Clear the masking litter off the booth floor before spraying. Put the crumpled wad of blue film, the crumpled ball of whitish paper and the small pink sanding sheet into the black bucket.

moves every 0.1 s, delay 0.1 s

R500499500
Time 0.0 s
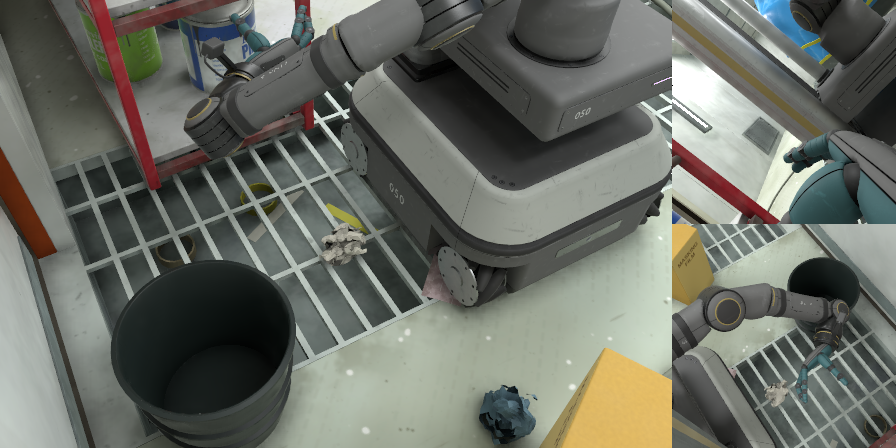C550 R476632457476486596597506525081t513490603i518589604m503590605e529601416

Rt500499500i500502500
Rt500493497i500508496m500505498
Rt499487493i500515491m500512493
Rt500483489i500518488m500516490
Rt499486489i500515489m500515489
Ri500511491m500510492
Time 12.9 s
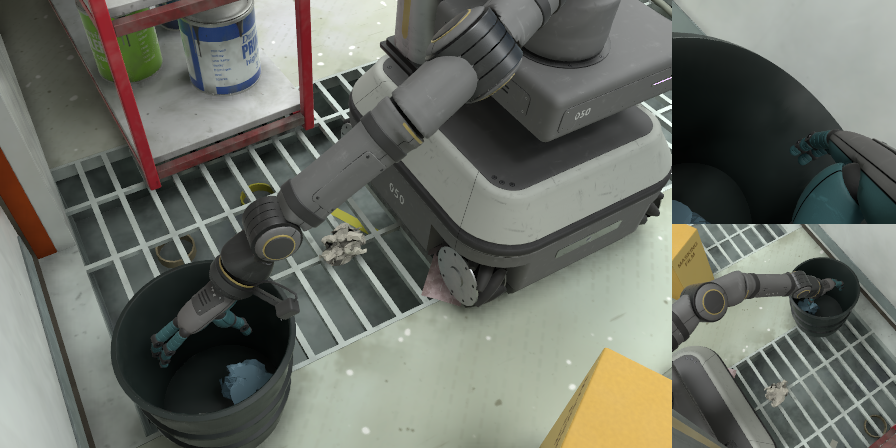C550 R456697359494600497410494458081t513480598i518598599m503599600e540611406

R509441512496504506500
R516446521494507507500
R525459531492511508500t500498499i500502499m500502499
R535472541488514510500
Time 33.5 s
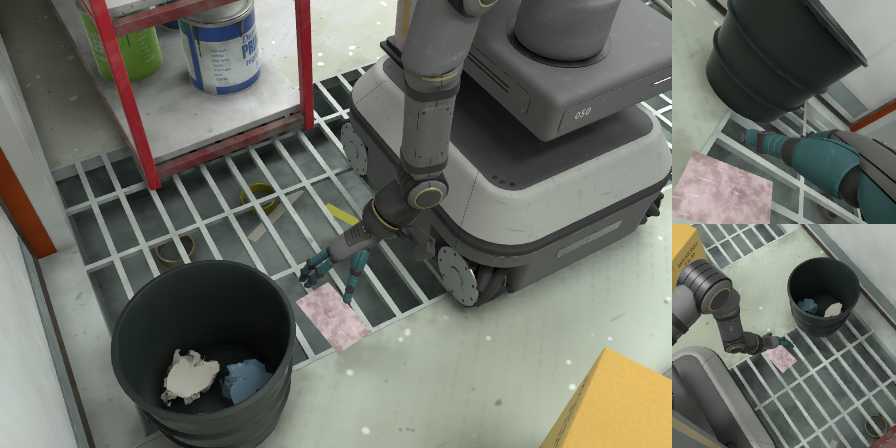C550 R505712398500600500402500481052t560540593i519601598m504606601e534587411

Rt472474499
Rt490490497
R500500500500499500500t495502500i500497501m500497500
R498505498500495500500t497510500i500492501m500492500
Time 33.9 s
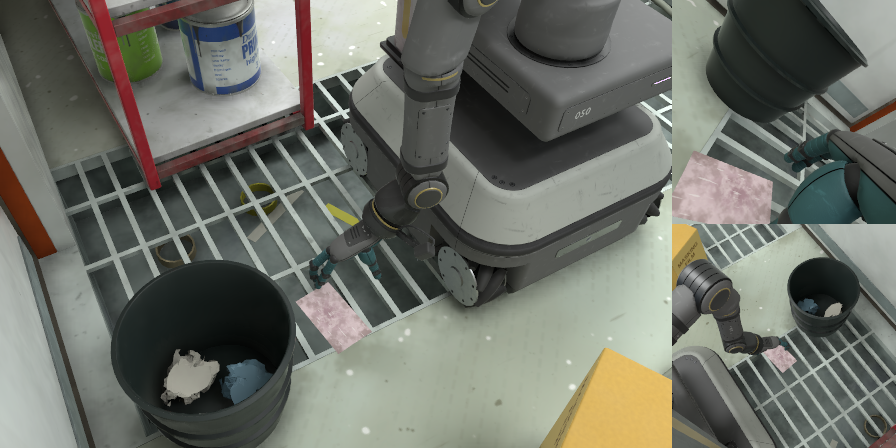C550 R505712398500600500402500481081t515491604i518590604m504590605e534587411

R495510497500490500500t498515501i500489501m500488500
R493514495500486500500t500512500i500487500m500488500
R493515495500484501500t500511500i500489500m500488500
R493516495500483501500t500504500i500489500m500488500
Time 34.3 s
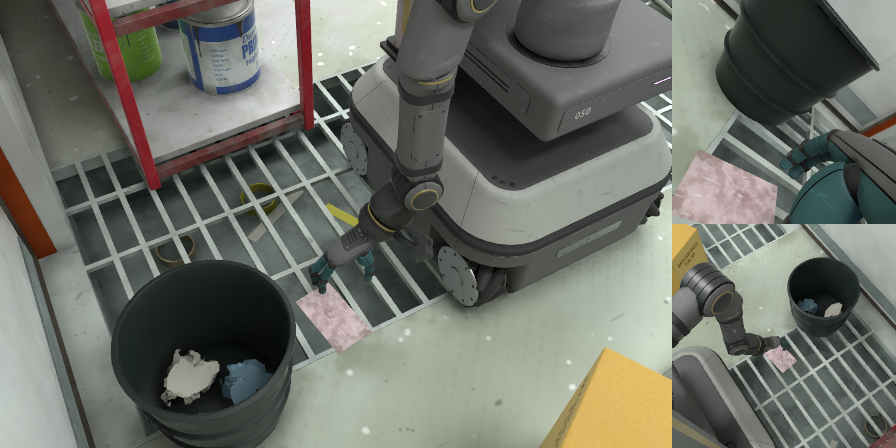C550 R504714398500600500404500473060t513505605i518577605m504578605e533590412

R493516495500483500500t500504500i500495500m500495500
R493516495500483500500t500503500i500496500m500496500
R494516495500484500500t500509499i500495499
R494517496500486500500t500501500i500498500
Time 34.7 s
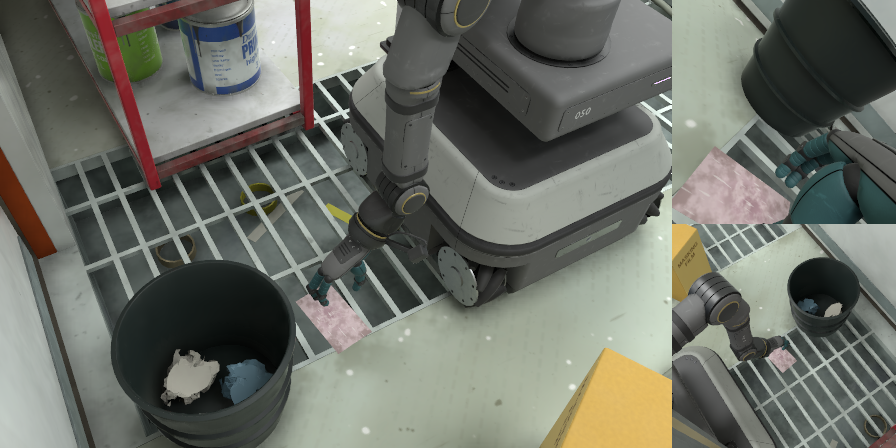C550 R502720396500600500411500454045t513511605i518568605m504568605e530595414

R495517496500488500500t500506500i500496500m500497500
R496518498500492500500t500498500i500501500m500499500
R498518498500495500500
R499518499
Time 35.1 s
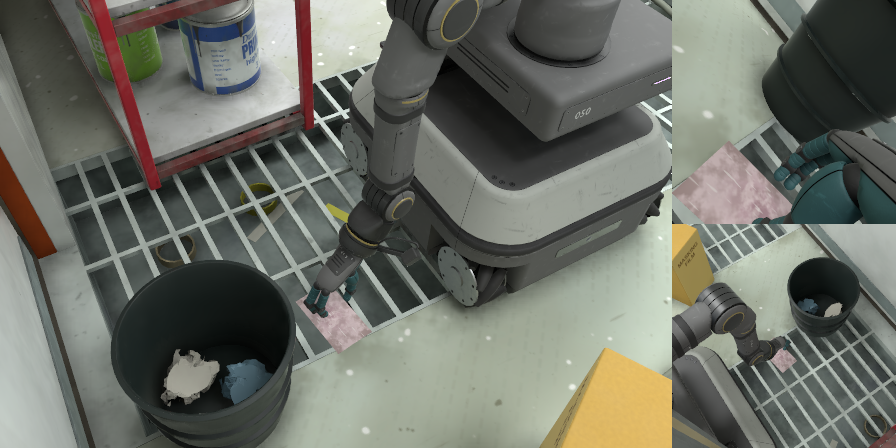C550 R500725395500600500418500443037t513515605i518564605m504566605e529601417

R500517499
R500512500
hold
hold
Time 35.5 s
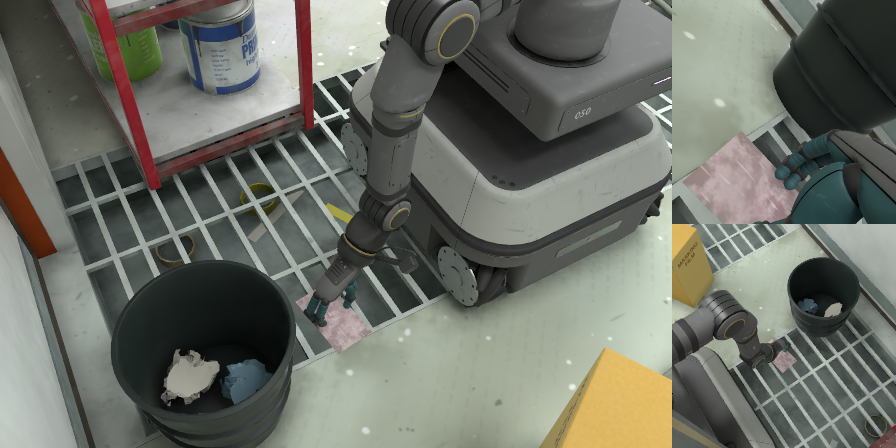C550 R500731394500600500420500440040t513513604i518566605m504566605e529607417

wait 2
R500501500
R500502500
R500504500
R501505500
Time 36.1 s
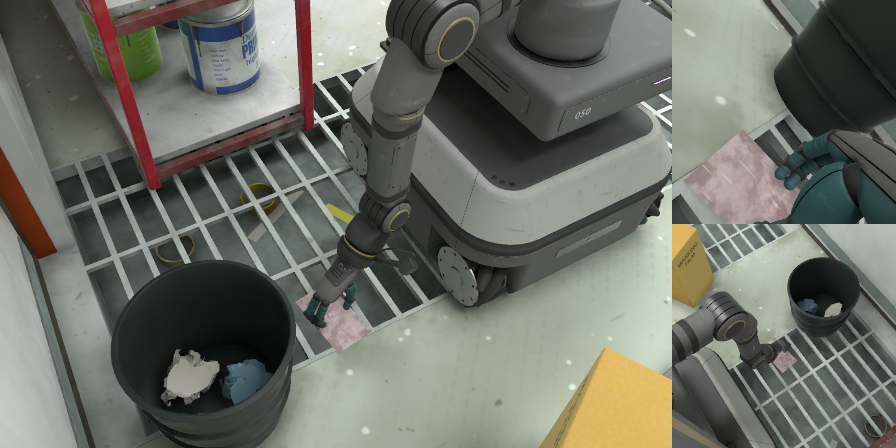C550 R500732394500600500420500440040t513513604i518566605m504565605e529608417

hold
Rt500503501i500498501m500498501
R501504501t500505500i500496500m500496500
R501503501i500496500m500496500
Ri500495500m500495500
Rt500506500
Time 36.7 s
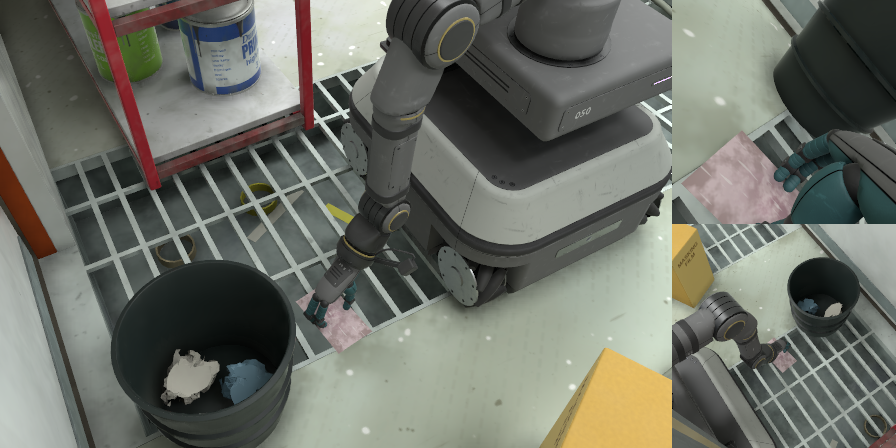C550 R499732394500600500420500440039t512512605i517563605m504563605e529608417

Ri500495500m500495500
Rt500505500i500495500m500495500
Rt500506500i500494500m500495500
R502503501i500499500m500495500
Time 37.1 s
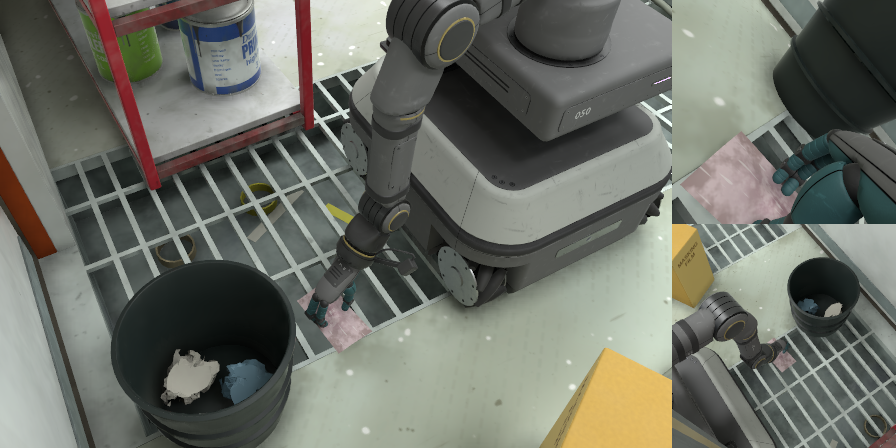C550 R499732394499600500420499440033t512514605i517561606m504558605e529608417

Rt500506500m500495500
Rt500507500m500495500
Rt500507500m500494500
Rt501508499m500494499
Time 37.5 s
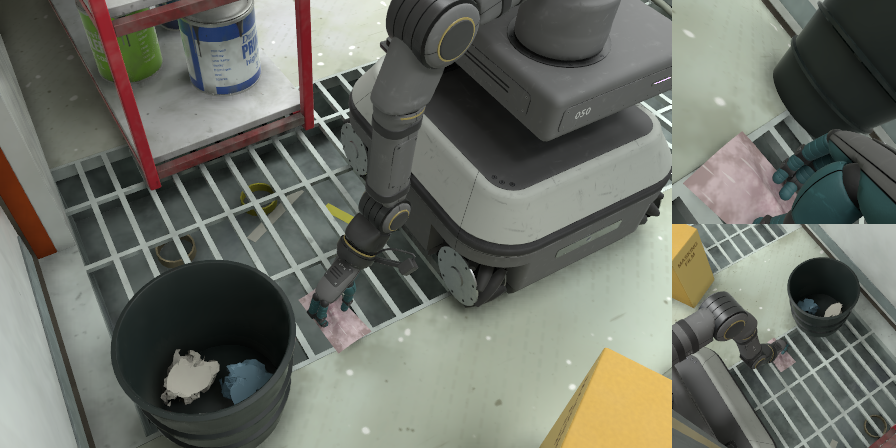C550 R500732394500600500420500440028t512517605i517561606m504554606e529608417

R501503501t501510499m500494499
Rm500500499
hold
Rt500510499
hold
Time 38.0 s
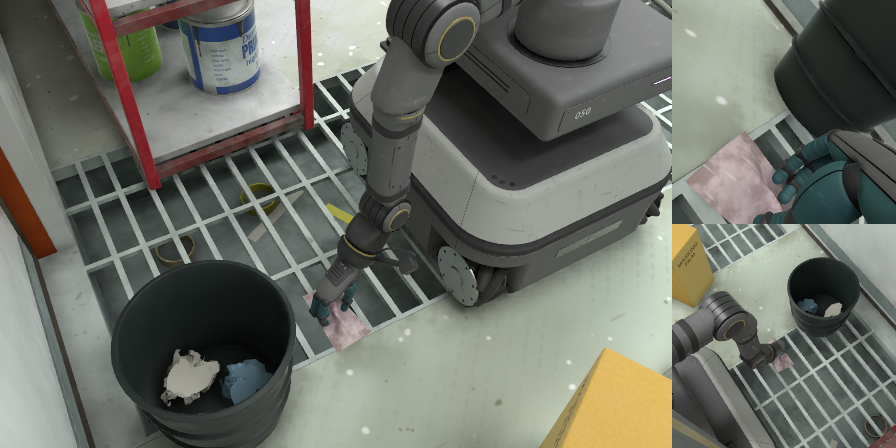C550 R500732394500600500420500440024t512519606i517561606m504551605e529608417

R500502500t500510499
Rt501511499
Rt501511499
Rt501512499
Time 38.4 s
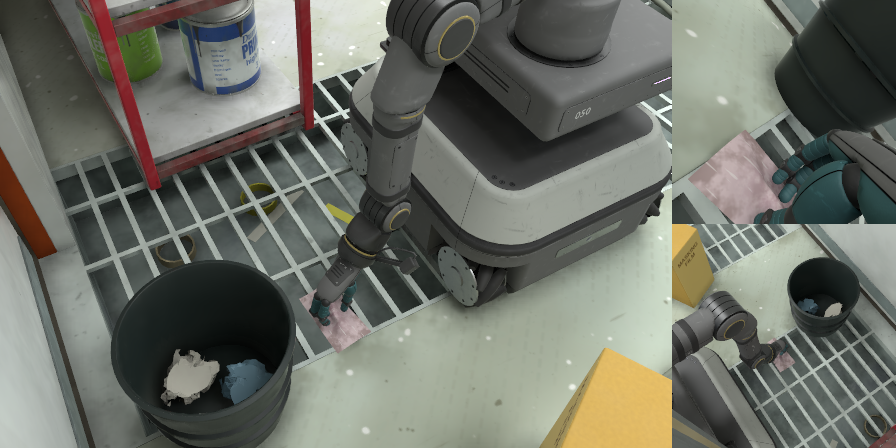C550 R500732394501600501420501440023t512521606i517560606m504551605e529608417

Rt500513498m500501500
Rt500514498
Rt500515498
R498502499t501515498
Rt501517498
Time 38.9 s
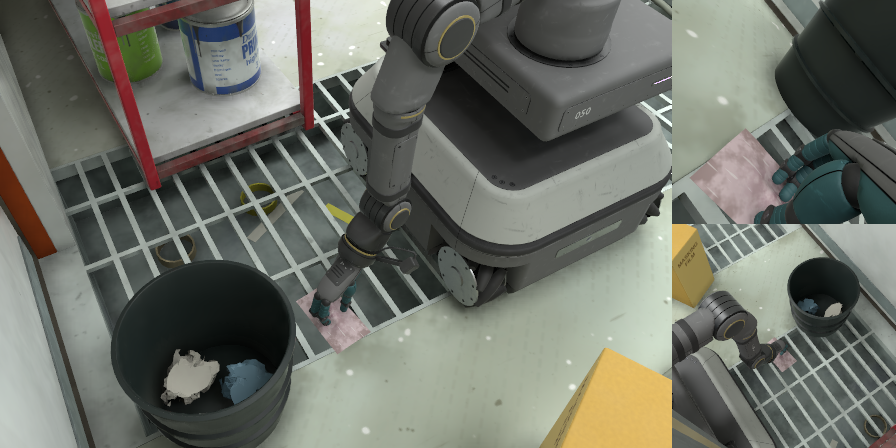C550 R500732394501600501420501440022t512522607i517560606m504553605e529607417

Rt501517497
Rt501517495i500494499m500498500
Rt503531487i500483495m500491497
Rt505539479i499475491m500487495
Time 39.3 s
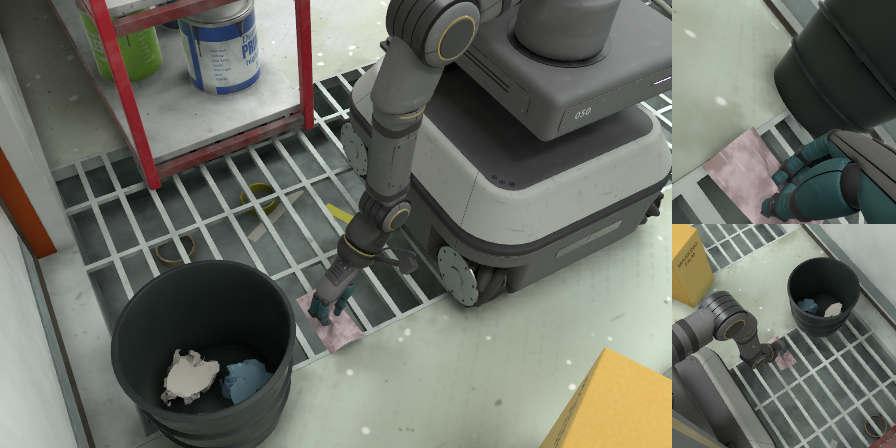C550 R500732394500600500420500440007t513536605i518558605m504552605e529608417

Rt506538477i499475490m500487495
R501502501
R501503501
hold
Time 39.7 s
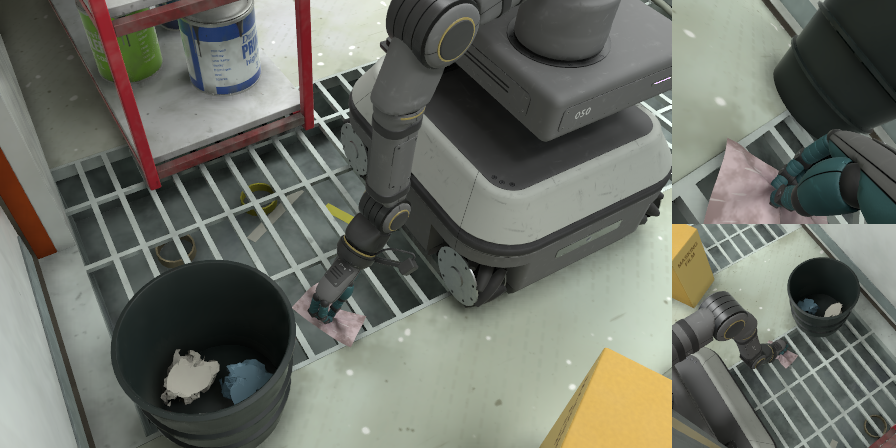C550 R500732394499600500420500440000t511543603i516552604m503550604e529608417

hold
hold
R501503501
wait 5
R501496501
R501491501
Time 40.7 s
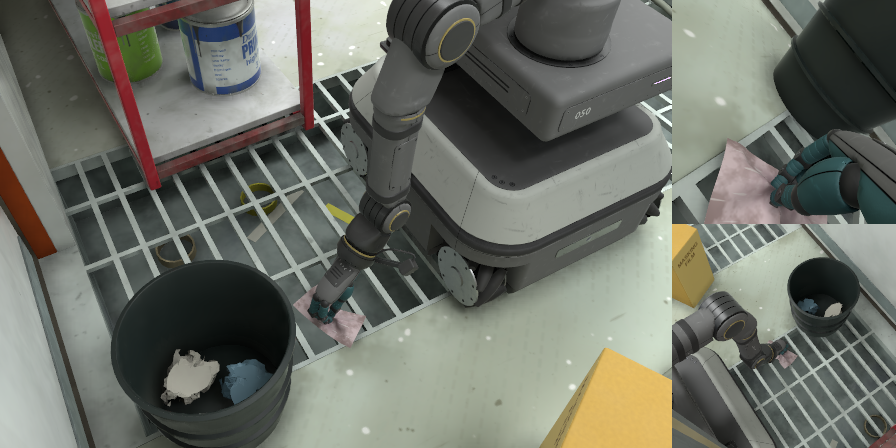C550 R500732394499600500420499440000t511543603i516552604m503550604e529608417

R500481501
R500472500
R500461500499500501500
R500451499
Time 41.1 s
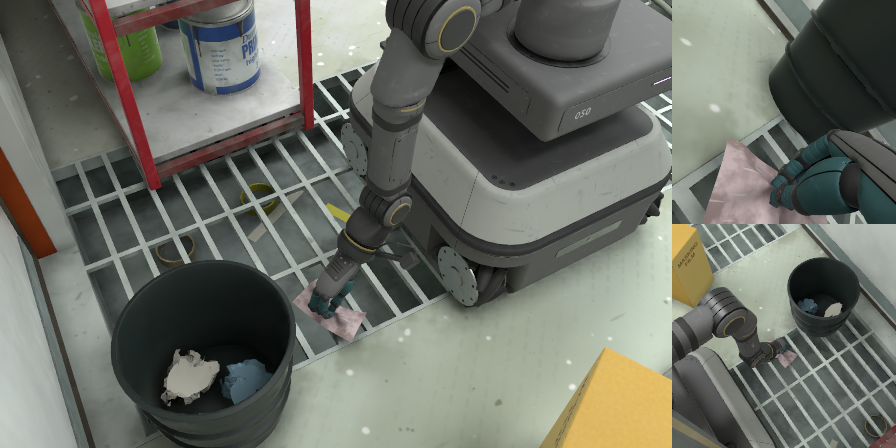C550 R500727394500600500420500440000t511543603i516552604m503550604e529603417

R500441499497500504500
R500434498495499506500
R500428498494499509500
R499425497493499510500e515439512
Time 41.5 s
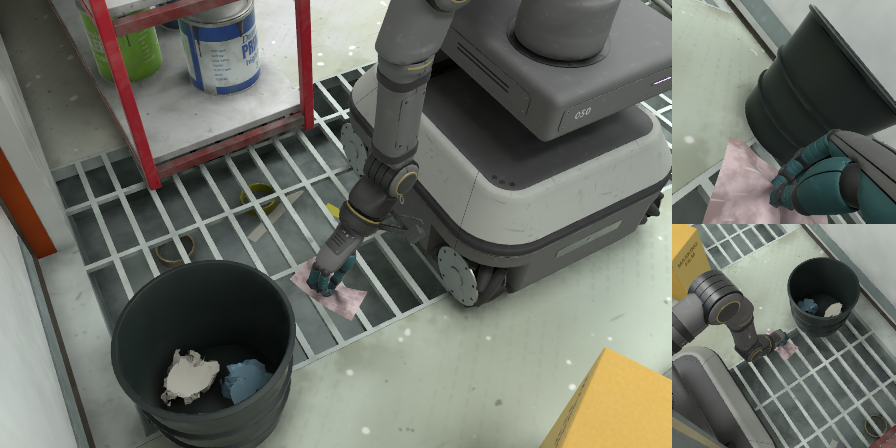C550 R500709394496600497420495440000t511543603i516552604m503550604e530586417

R494424493493500510500e519441515
R487426488492500510500
R477432480493500509500
R468440472495499507500
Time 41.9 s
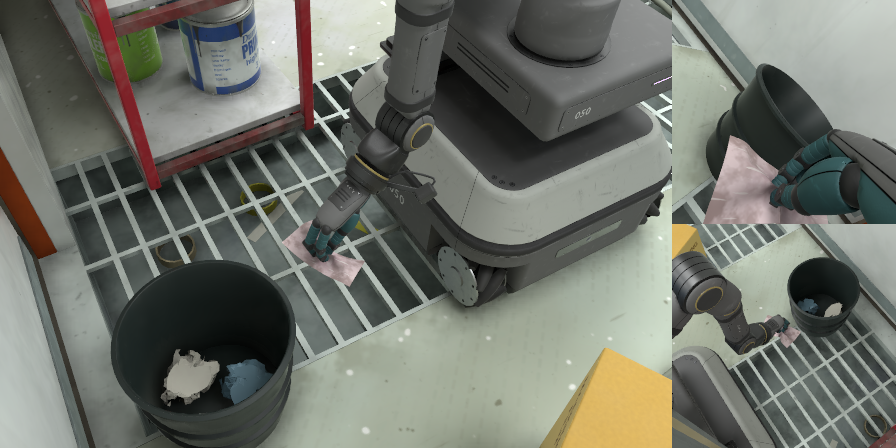C550 R498684392485598489422481441000t511543603i516552604m503550605e535566421

R457452464497499504500
R449463458
R444476455
R442487453501500500500
